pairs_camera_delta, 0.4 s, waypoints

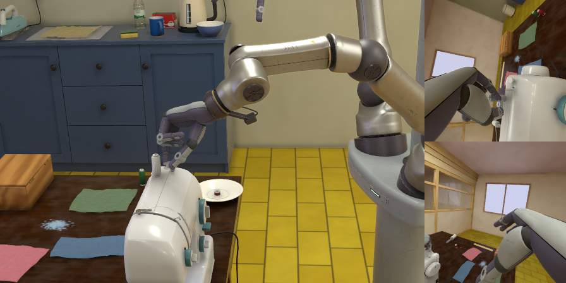R 71 -364 1820, -40 88 -26, -89 -44 -14, 106, tips 16 -12 136, 28 115 137, 5 116 138, -18 116 134. L -95 41 1472, -43 90 -6, 73 31 -60, 0, tips 16 -36 136, 24 -66 138, 5 -32 86, -11 -27 71. Camera 890, -4 -93 -37

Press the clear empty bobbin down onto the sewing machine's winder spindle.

R: position x=+0 y=+0 z=+0 | L: position x=+2 y=-7 z=+6 rotation rx=-0.7 ry=-11.6 rz=-4.6 grip=+1 thumb thumb_x=+2 thumb_y=-9 thumb_z=-3 index index_x=-1 index_y=+9 index_z=-3 middle middle_x=+0 middle_y=+1 middle_z=-6 ring ring_x=+0 ring_y=+0 ring_z=+0
